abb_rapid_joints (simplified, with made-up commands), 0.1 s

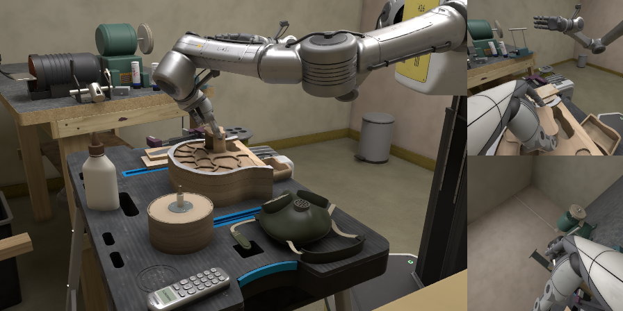R joints 10 40 5 114 -117 27 -109, 625 -242 335, 49 87 1, 87 -49 11, 104, tips 9 -10 133, 25 112 135, 7 113 135, -11 113 131. L joints 68 39 -57 66 119 -80 -33, 663 119 139, -49 -11 -87, -23 97 0, 40, tips 12 -13 134, 16 -89 136, 7 -48 68, -11 -47 60. Torso joints 695. Camera 604 1146 458, 1 -93 -36, -100 -2 0
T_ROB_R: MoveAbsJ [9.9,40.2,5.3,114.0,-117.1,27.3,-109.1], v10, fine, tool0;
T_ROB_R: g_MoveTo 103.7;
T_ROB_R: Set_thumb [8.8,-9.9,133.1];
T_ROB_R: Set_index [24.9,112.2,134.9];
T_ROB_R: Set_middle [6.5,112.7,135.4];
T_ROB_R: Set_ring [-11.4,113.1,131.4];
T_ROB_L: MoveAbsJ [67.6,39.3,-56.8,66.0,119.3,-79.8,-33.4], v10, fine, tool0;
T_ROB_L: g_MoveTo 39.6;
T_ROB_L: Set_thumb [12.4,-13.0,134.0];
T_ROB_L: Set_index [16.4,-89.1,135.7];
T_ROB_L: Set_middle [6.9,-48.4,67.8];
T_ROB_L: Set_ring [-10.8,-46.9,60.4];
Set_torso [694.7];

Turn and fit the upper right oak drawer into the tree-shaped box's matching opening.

T_ROB_L: MoveAbsJ [67.4,39.4,-56.8,66.4,119.1,-79.4,-33.4], v20, fine, tool0;
T_ROB_L: g_MoveTo 24.4;
T_ROB_L: Set_thumb [12.4,-29.0,132.0];
T_ROB_L: Set_index [17.4,-73.2,133.3];
T_ROB_L: Set_middle [6.9,-48.2,67.5];
T_ROB_L: Set_ring [-10.8,-47.0,60.4];
